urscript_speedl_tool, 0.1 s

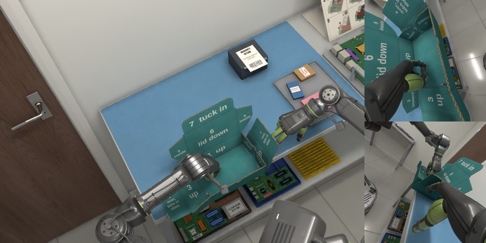R 181 1323 759, -29 95 -11, -88 -31 -35, 96, tips 15 -12 123, 24 106 124, 6 107 125, -10 40 65, -22 39 59. L -103 1349 646, -34 94 -6, -58 -26 -77, 0, tips 33 -78 95, 29 -110 122, 6 -40 64, -10 -37 59, -22 -37 55. Base. Camera 2231, -11 83 55, 99 13 0

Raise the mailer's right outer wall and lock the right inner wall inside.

speedl(in_tool([-0.008, 0.013, -0.020, -0.01, 0.02, -0.08]), a=5) # right
rq_move(15) # right
set_thumb([0.001, 0.135, 0.015]) # right
set_index([0.001, -0.082, 0.010]) # right
set_middle([0.000, -0.093, 0.003]) # right
set_ring([0.000, 0.000, 0.000]) # right
set_little([0.000, 0.000, 0.000]) # right
speedl(in_tool([0.000, 0.000, 0.000, 0.00, 0.00, 0.00]), a=5) # left
rq_move(255) # left
set_thumb([0.000, 0.000, 0.000]) # left
set_index([0.000, 0.000, 0.000]) # left
set_middle([0.000, 0.000, 0.000]) # left
set_ring([0.000, 0.000, 0.000]) # left
set_little([0.000, 0.000, 0.000]) # left
set_base([0.000, 0.000, 0.00])
